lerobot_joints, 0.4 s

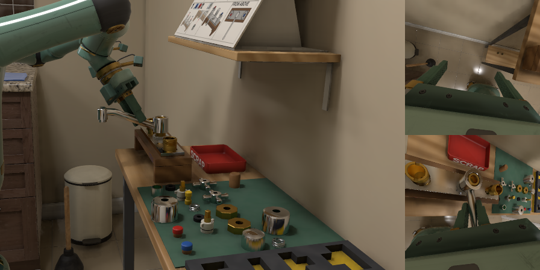R joints 125 6 -109 110 -138 115 38, 493 -51 120, 47 -35 -81, 27 -81 51, 18. L joints 73 68 -48 129 113 -117 -87, 474 309 119, 34 0 -94, 0 -100 0, 110. Torso joints 227. Base. Camera 298 -1183 385, 30 92 -25, 95 -30 4
{"right_j1.pos": 125.0, "right_j2.pos": 6.4, "right_j3.pos": -109.4, "right_j4.pos": 109.7, "right_j5.pos": -137.5, "right_j6.pos": 114.9, "right_j7.pos": 38.4, "right_grip.pos": 17, "left_j1.pos": 72.6, "left_j2.pos": 68.4, "left_j3.pos": -47.9, "left_j4.pos": 129.4, "left_j5.pos": 112.9, "left_j6.pos": -117.4, "left_j7.pos": -87.1, "left_grip.pos": 100, "t1.pos": 227.5, "forward.pos": 0.0, "left.pos": 0.0, "turn_left.pos": 0.0}

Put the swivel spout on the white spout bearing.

{"right_j1.pos": 125.0, "right_j2.pos": 5.0, "right_j3.pos": -110.0, "right_j4.pos": 108.4, "right_j5.pos": -137.2, "right_j6.pos": 115.7, "right_j7.pos": 38.1, "right_grip.pos": 0, "left_j1.pos": 72.6, "left_j2.pos": 68.4, "left_j3.pos": -47.9, "left_j4.pos": 129.4, "left_j5.pos": 112.9, "left_j6.pos": -117.5, "left_j7.pos": -87.1, "left_grip.pos": 100, "t1.pos": 227.6, "forward.pos": 0.0, "left.pos": 0.2, "turn_left.pos": 0.0}
